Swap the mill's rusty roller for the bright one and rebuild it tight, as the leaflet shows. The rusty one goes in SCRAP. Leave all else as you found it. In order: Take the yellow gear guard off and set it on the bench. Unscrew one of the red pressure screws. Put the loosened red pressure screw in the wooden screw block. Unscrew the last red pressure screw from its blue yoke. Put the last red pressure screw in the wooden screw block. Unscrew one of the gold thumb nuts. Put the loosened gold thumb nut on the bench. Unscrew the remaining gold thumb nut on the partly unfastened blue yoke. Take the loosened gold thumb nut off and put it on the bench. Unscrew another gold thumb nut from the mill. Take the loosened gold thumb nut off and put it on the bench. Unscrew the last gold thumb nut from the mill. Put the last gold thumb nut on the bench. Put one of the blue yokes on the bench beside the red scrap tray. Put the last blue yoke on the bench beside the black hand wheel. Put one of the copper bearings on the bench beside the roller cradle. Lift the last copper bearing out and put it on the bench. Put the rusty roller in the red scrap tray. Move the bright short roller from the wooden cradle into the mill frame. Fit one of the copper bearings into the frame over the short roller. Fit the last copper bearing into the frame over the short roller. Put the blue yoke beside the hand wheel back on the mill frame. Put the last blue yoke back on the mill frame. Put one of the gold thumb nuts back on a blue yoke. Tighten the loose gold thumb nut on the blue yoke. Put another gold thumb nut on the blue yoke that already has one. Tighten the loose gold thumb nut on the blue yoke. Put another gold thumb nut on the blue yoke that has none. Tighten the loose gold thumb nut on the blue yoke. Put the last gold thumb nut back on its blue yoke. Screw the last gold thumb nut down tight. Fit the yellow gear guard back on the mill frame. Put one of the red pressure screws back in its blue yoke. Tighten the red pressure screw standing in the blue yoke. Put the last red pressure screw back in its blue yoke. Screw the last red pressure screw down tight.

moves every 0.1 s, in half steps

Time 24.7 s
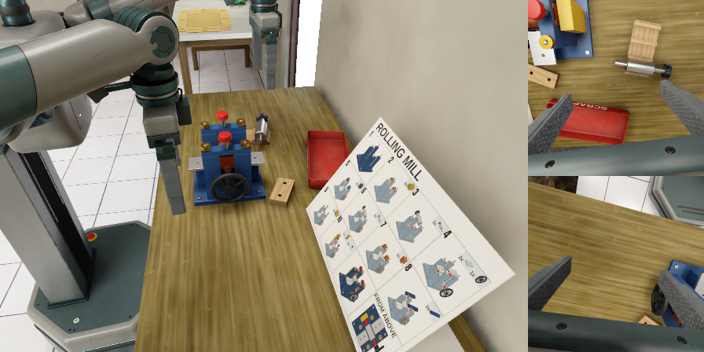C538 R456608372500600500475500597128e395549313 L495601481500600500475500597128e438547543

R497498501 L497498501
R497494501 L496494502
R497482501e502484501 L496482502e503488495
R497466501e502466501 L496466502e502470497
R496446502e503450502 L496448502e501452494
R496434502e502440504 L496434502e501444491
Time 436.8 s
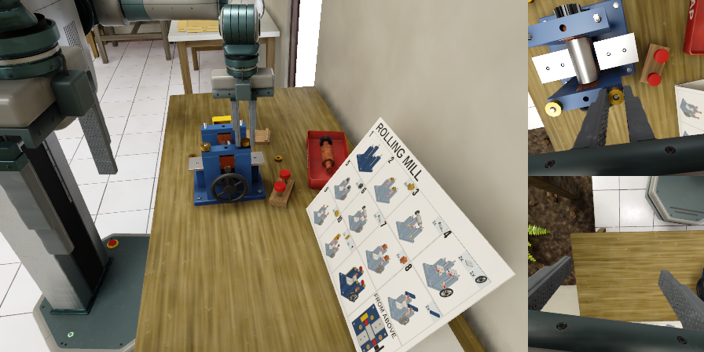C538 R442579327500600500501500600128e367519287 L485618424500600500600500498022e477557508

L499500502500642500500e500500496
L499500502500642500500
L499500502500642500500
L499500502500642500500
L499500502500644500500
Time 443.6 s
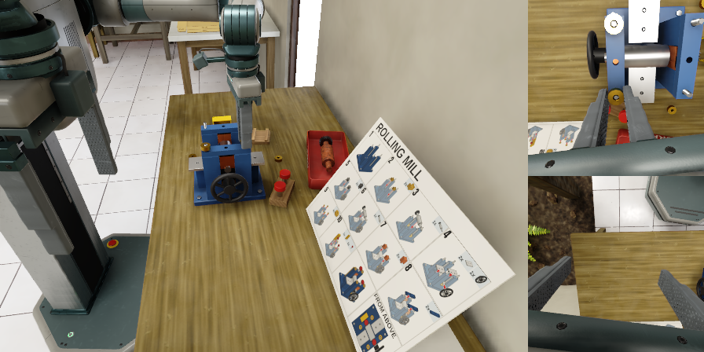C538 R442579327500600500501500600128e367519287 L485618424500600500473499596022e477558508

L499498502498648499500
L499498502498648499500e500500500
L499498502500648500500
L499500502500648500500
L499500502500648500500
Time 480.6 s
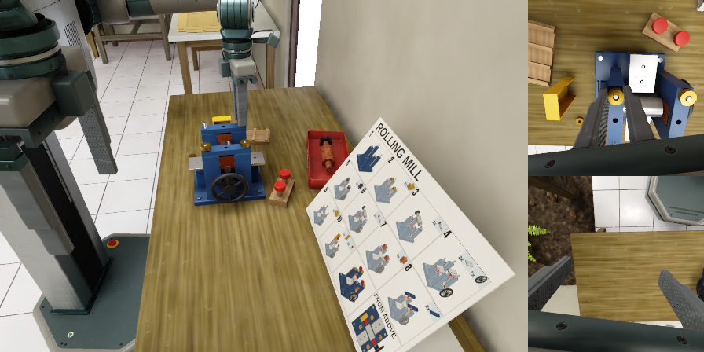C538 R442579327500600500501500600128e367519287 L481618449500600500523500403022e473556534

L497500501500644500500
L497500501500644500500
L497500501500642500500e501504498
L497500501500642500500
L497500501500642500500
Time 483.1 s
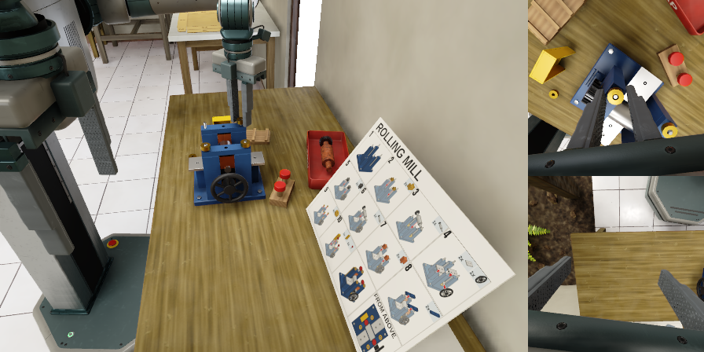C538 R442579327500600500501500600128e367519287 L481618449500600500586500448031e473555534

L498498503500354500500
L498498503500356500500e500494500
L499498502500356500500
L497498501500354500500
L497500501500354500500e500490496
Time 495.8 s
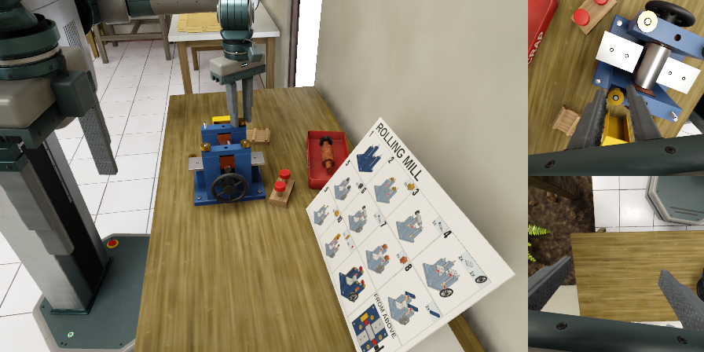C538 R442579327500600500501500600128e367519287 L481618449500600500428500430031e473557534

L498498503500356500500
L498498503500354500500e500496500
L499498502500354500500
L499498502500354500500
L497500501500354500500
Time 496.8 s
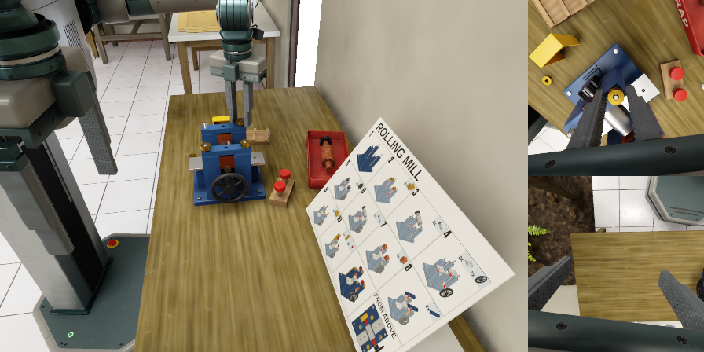C538 R442579327500600500501500600128e367519287 L481618449500600500595500469031e473555534

L499498502500356500500e500492500
L499500502500356500500
L496498502500354500500
L497498501500354500500
L496498502500354500500
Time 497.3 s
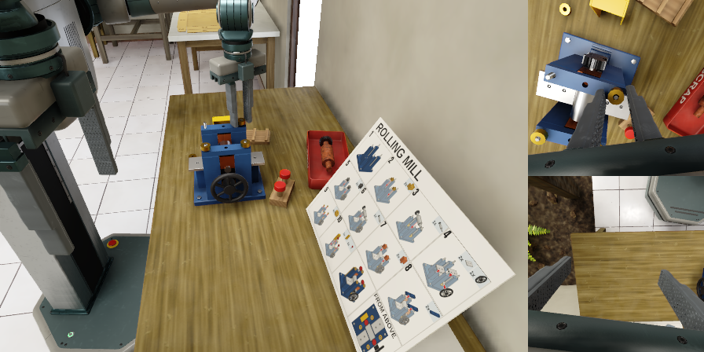C538 R442579327500600500501500600128e367519287 L481618449500600500576500566031e473554534

L499498502500354500500
L499498502498354499500e500494500
L499498502498354499500
L498498503498354499500
L496500502500354500500e500494500
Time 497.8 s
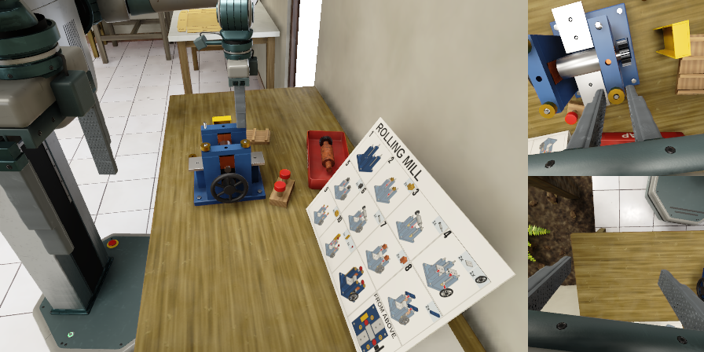C538 R442579327500600500501500600128e367519287 L481618449500600500483500598031e473553534

L496500502500354500500
L497498501500360500500
L499498502500384500500
L499496502500416500500
L499498502500450500500
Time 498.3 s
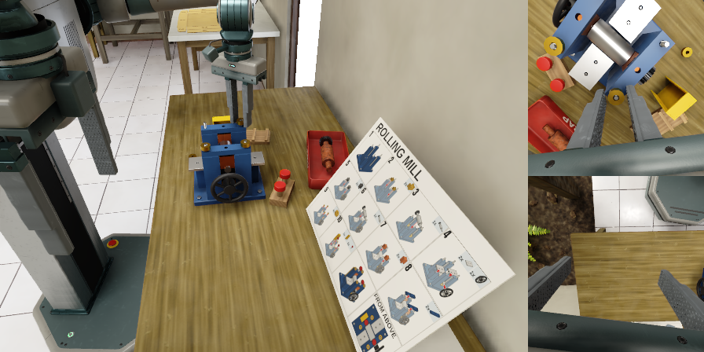C538 R442579327500600500501500600128e367519287 L481619449500600501412500548031e473552534

hold
hold
L498498503498500499487
hold
hold
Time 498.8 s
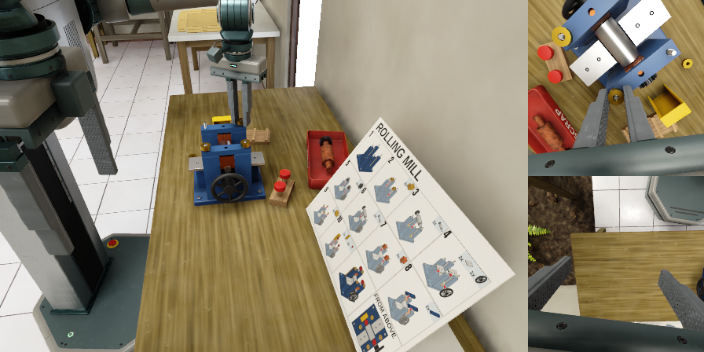C538 R442579327500600500501500600128e367519287 L481618449500600500408500539022e473552534

L498498503500500500500
L499498502500508500494
L499498502500546500500e500496500
L499498502500590500500
L499498502500626500500
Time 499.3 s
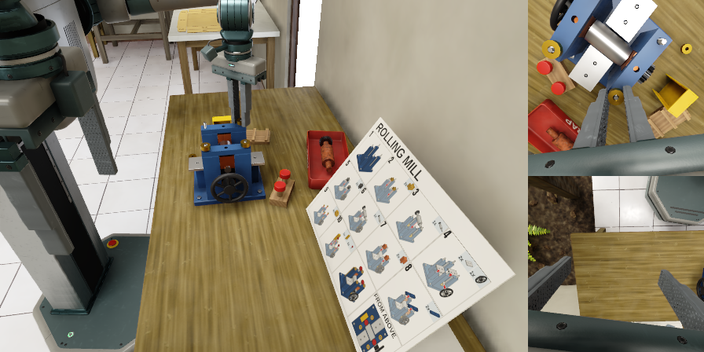C538 R442579327500600500501500600128e367519287 L481618449500600500423500564022e473552534

L499498502500642500500
L499498502500646500500
L499498502500648500500e501504498
L499498502500648500500
L499498502500648500500
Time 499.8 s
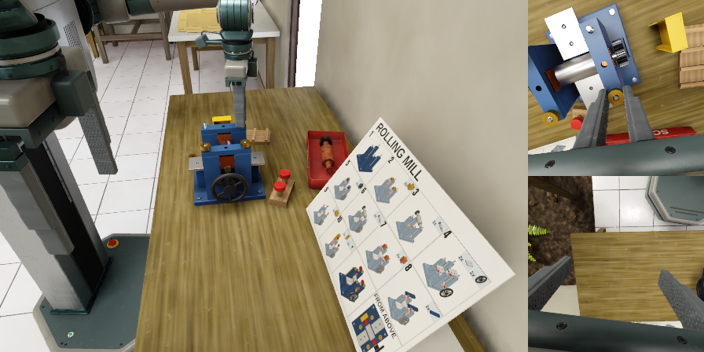C538 R442579327500600500501500600128e367519287 L481619449500600500515500599022e473553534

L499498502500648500500
L499498502500648500500
L499498502500648500500e500502500
L499498502500648500500
L499498502500648500500
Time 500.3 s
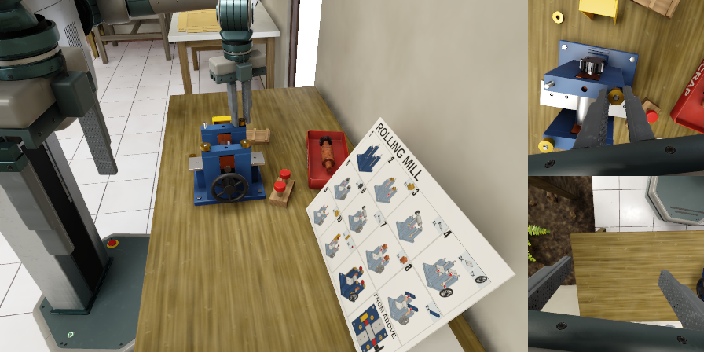C538 R442579327500600500501500600128e367519287 L481619449500600500593500537022e473554534

L499498502500648500500
L497498501500648500500
L497498501500648500500e501506498
L497498501500648500500
L497498501500648500500
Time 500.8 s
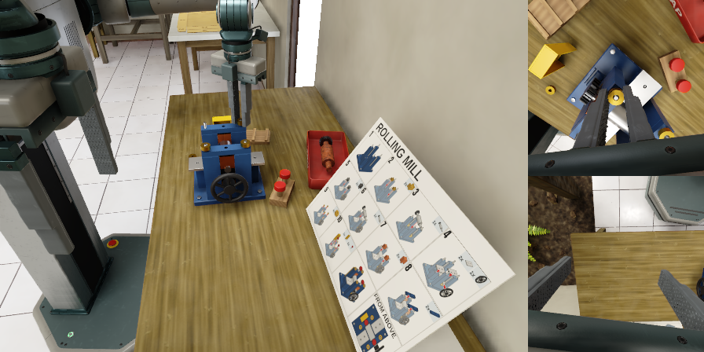C538 R442579327500600500501500600128e367519287 L481619449500600500579500438022e473555534

L497498501500648500500
L497498501500648500500e500500500
L497498501500650500500
L497498501500650500500
L497498501500648500500
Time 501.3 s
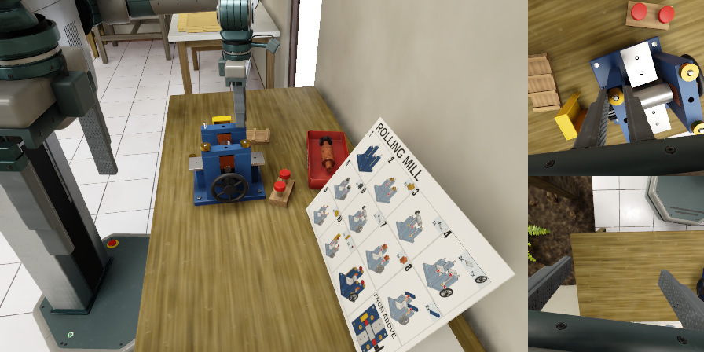C538 R442579327500600500501500600128e367519287 L481619449500600500485500401022e473556534

L497498501500648500500
L496498502500648500500
L496498502500640500500
L496498502500602500500e500500496
hold
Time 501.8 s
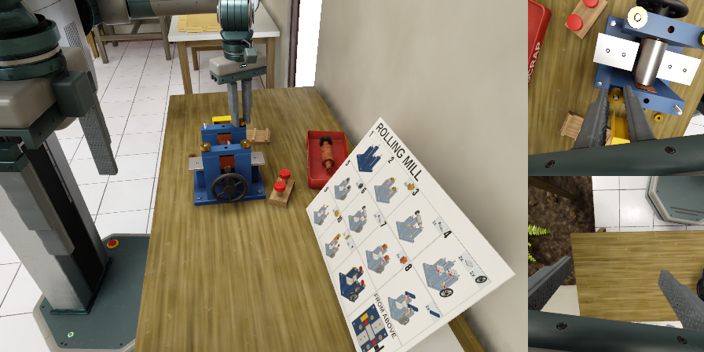C538 R442579327500600500501500600128e367519287 L481619449500600500412500452022e473557534

L496498502500522500500
hold
hold
hold
L498498503500454500510
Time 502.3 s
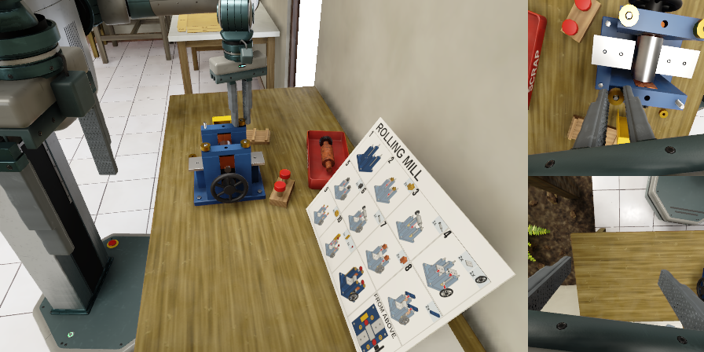C538 R442579327500600500501500600128e367519287 L481619449500600500410500457022e473557534

L498498503500408500509
L499498502500370500500
L499498502500358500500e501496494
L499498502500354500500
L499498502500354500500
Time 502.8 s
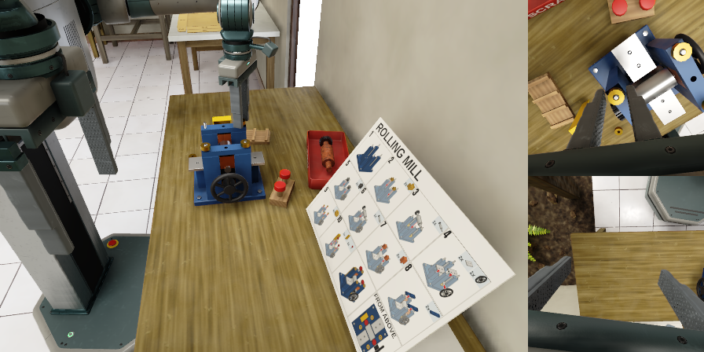C538 R442579327500600500501500600128e367519287 L481619449500600500478500402031e473557534

L497500501500354500500
L497500501500354500500e500492500
L497498501500354500500
L498498503500354500500
L498498503500354500500
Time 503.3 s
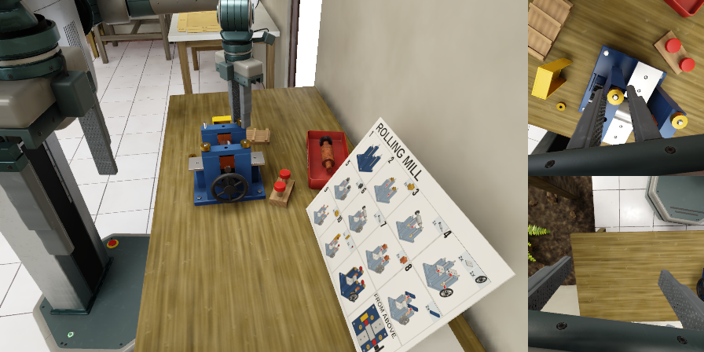C538 R442579327500600500501500600128e367519287 L481619449500600500572500431031e473555534

L498498503500354500500
L499498502500354500500
L497498501500354500500
L497498501500356500500e501494494
L496498502500356500500
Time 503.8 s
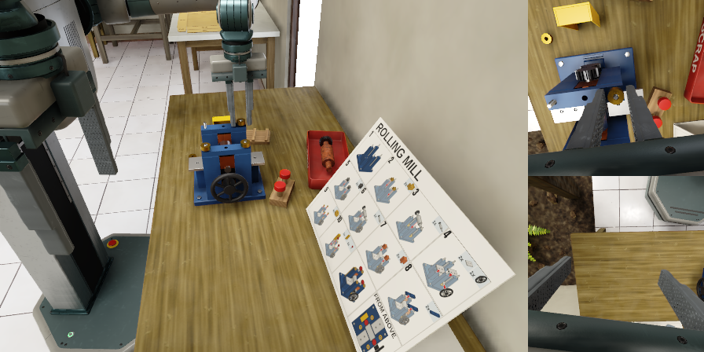C538 R442579327500600500501500600128e367519287 L481619449500600500597500526031e473555534

L498498503500354500500
L498498503500354500500e500494500
L499498502500354500500
L499498502500354500500
L497498501500354500500
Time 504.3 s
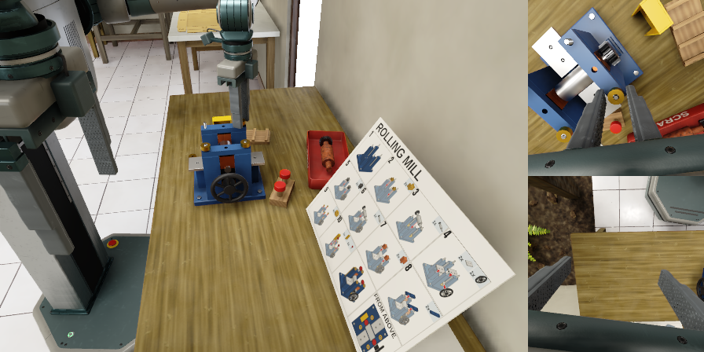C538 R442579327500600500501500600128e367519287 L481619449500600500527500596031e473554534

L496498502500354500500e500494500
L496498502500354500500
L499498502498354499500
L499498502498354499500e499490502
L499498502498360499500
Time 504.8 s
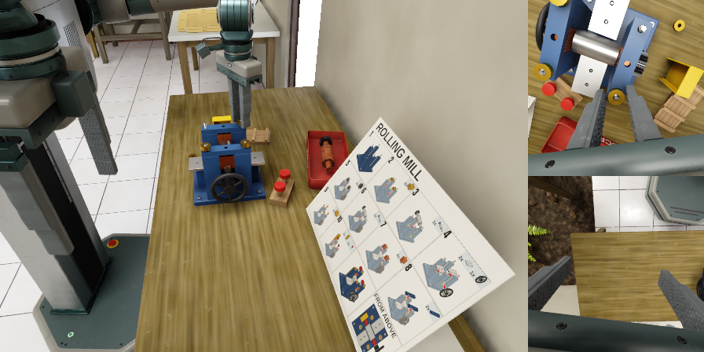C538 R442579327500600500501500600128e367519287 L481619449500600500439500580031e473552534

L498498503500384500500
L497498501500416500500
L497498501500450500500
hold
hold
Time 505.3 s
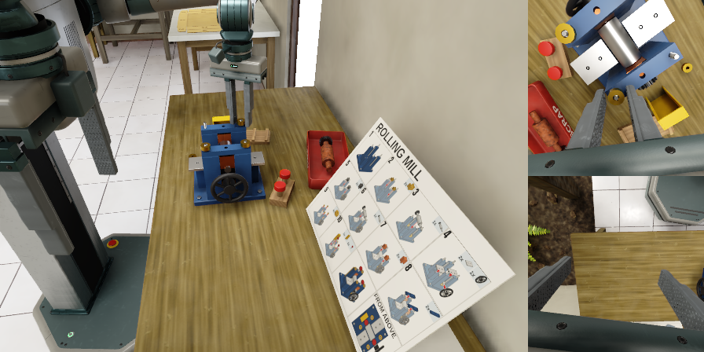C538 R442579327500600500501500600128e367519287 L481619449500600500405500533031e473551534

L498498503500498500487
hold
hold
hold
L498498503500508500494
L498500503500546500500
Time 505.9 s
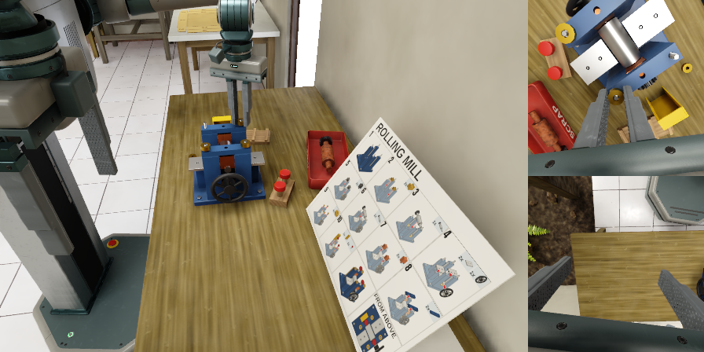C538 R442579327500600500501500600128e367519287 L481619449500600500406500533022e473551534

L498500503500590500500
L498500503500624500500
L498500503500638500500e501508498
L499500502500644500500
L499500502500644500500
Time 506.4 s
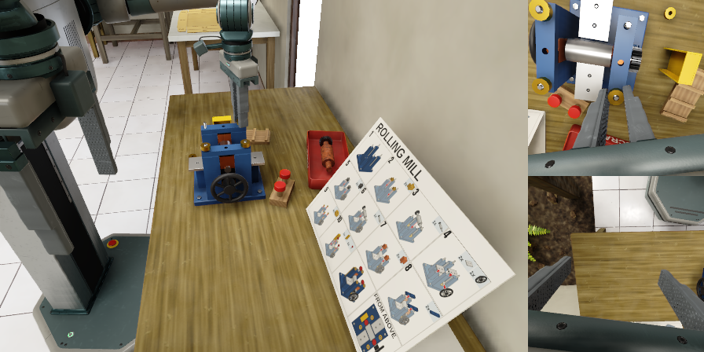C538 R442579327500600500501500600128e367519287 L481619449500600500465500594022e473553534

L499500502500644500500
L499500502500644500500e500502500
L499500502500644500500
L499500502500646500500
L499500502500646500500
